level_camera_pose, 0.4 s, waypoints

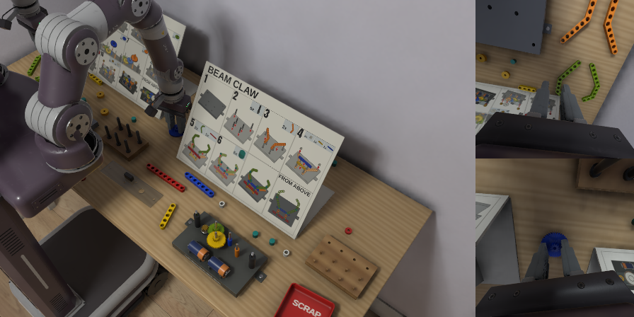R -181 1004 942, 0 100 -1, -91 0 42, 26. L -599 873 1152, 0 100 0, -77 0 63, 23. Base. Camera 1029, 0 78 63, 100 0 0
R455751485500600499409500542026 L350718538500600500423500563023 B500500500

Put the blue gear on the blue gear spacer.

R455752485500600499409500542026
